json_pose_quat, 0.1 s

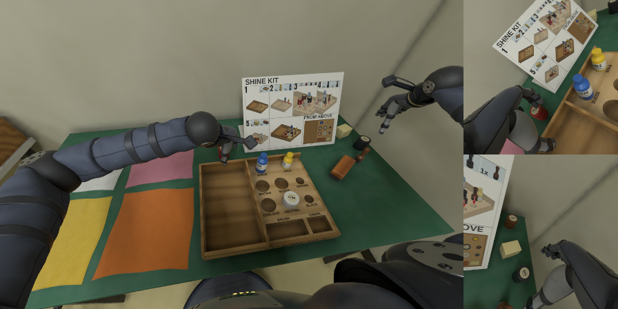R 500 -670 162, 0 0 -100, 77 -64 0, 96, tips 15 -12 123, 21 106 124, 4 106 125, -13 107 122, -28 104 102. L 493 -86 130, 4 -3 -100, -85 52 -5, 68, tips 15 -5 124, 24 -88 125, 7 -88 125, -10 -40 66, -21 -39 59. Base. Head -12 49. Camera 127 -17 544, 65 -14 -75, -21 -98 0
{"right": {"position": [0.500, -0.670, 0.162], "rotation": [0.002, -0.906, -0.424, -0.001], "gripper": 0.096, "thumb": [0.015, -0.012, 0.123], "index": [0.021, 0.106, 0.124], "middle": [0.004, 0.106, 0.125], "ring": [-0.013, 0.107, 0.122], "little": [-0.028, 0.104, 0.102]}, "left": {"position": [0.493, -0.086, 0.130], "rotation": [0.012, -0.488, 0.872, -0.024], "gripper": 0.068, "thumb": [0.015, -0.005, 0.124], "index": [0.024, -0.088, 0.125], "middle": [0.007, -0.088, 0.125], "ring": [-0.010, -0.040, 0.066], "little": [-0.021, -0.039, 0.059]}, "base": [0.000, 0.000, 0.000], "head": [-0.210, 0.847]}

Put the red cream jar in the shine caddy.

{"right": {"position": [0.500, -0.669, 0.162]}, "left": {"position": [0.538, -0.085, 0.126], "rotation": [0.010, -0.526, 0.851, -0.014], "index": [0.023, -0.088, 0.125], "ring": [-0.010, -0.040, 0.065]}}
